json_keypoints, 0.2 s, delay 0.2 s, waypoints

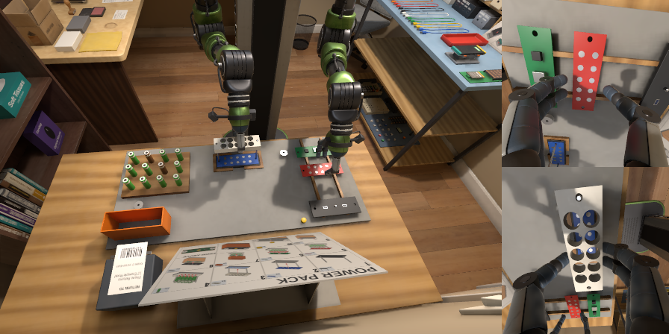R 437 -160 119, -1 0 -100, -100 0 1, 42, tips 0 -30 145, 12 30 146, -12 30 146. L 507 123 63, -2 -1 -100, 100 0 -2, 52, tips 0 35 146, 12 -34 147, -12 -34 147. Base. Camera 900 -199 688, -54 9 -84, 12 99 3
{"right": {"points": [437.1, -159.7, 239.1, 467.5, -159.9, 118.9, 405.5, -160.2, 119.2], "thumb": [0.0, -29.5, 144.8], "index": [11.5, 29.6, 146.4], "middle": [-11.5, 29.6, 146.4]}, "left": {"points": [509.3, 123.9, 182.5, 542.9, 123.0, 61.7, 470.6, 123.1, 63.3], "thumb": [0.0, 35.3, 145.7], "index": [11.5, -34.2, 147.0], "middle": [-11.5, -34.1, 147.1]}, "base": [0.0, 0.0, 0.000]}

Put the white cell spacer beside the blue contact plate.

{"right": {"points": [437.2, -159.0, 213.4, 460.5, -159.3, 93.3, 412.8, -159.5, 93.5], "thumb": [0.0, -16.5, 141.6], "index": [11.5, 16.8, 143.6], "middle": [-11.5, 16.8, 143.6]}, "left": {"points": [508.7, 124.1, 182.2, 542.5, 123.2, 61.4, 469.8, 123.3, 63.0], "thumb": [0.0, 35.8, 145.7], "index": [11.5, -34.7, 147.1], "middle": [-11.5, -34.6, 147.1]}, "base": [0.9, -0.5, 0.000]}
